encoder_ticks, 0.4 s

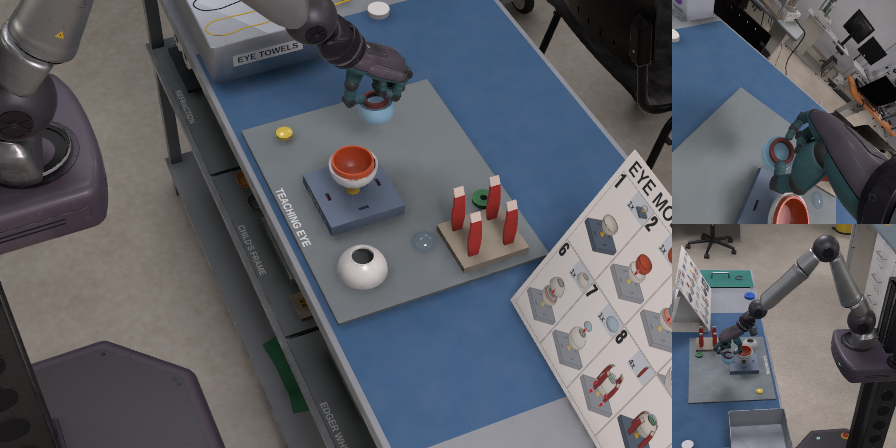R joints 10 32 6 106 4 6 -10, 593 -28 130, 0 0 -100, 100 -1 0, 22, tips 17 21 107, 17 72 108, 6 44 64, -10 41 58, -21 40 52. Torso joints 734. Base. Camera 33 -1201 1295, 26 61 -75, 92 -39 -1
2165,2412,2112,3253,2092,2111,1938,22,17,21,107,17,72,108,6,44,64,-10,41,58,-21,40,52,734,0,0,2048

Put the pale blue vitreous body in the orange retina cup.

2493,2329,2337,3356,2091,2130,1797,7,17,28,105,18,65,106,6,45,63,-11,42,56,-21,41,51,734,0,0,2048
